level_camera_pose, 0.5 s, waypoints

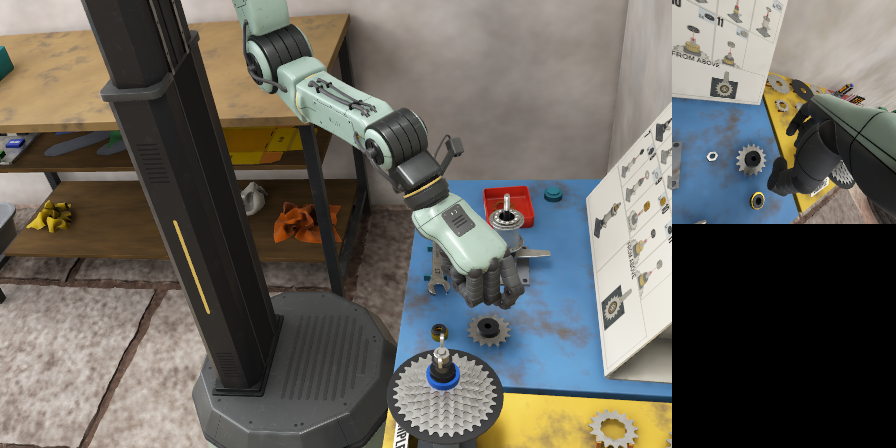R 107 743 728, 3 100 -2, 61 -3 -79, 27, tips 22 25 129, 22 90 131, 8 52 89, -13 49 80. Base. Camera 1679, -9 62 78, 99 14 0
R527686432503600498561497421027t500500500i500500500m500500500r500500500 B500500500

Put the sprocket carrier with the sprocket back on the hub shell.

R527702432503600497561496421025t500498500i500498499m499500500r500499500
